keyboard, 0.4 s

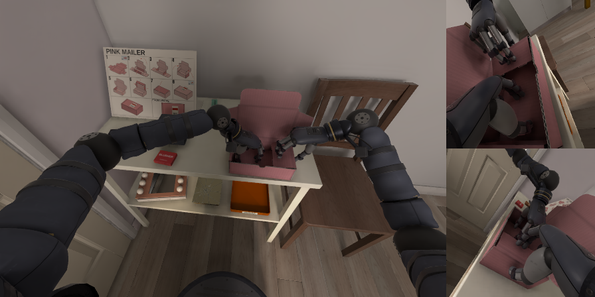R 225 453 389, -30 95 4, -94 -30 14, 45, tips 15 17 124, 24 76 125, 6 78 126, -10 40 66, -22 39 60. L 93 496 410, 1 100 0, -99 1 -17, 50, tips 15 -13 124, 23 -78 126, 6 -79 126, -10 -41 66, -21 -39 59. Base. Head 6 47. Camera 1274, 0 73 68, 100 0 0

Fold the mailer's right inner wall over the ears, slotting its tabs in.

R> a1 f8 k1 l8 x20 thumb 0 3 -1 index -1 0 -1 middle 0 -4 -1 ring 0 0 -1 little 0 0 -1 L> z2 thumb 0 -2 0 index 1 -1 -1
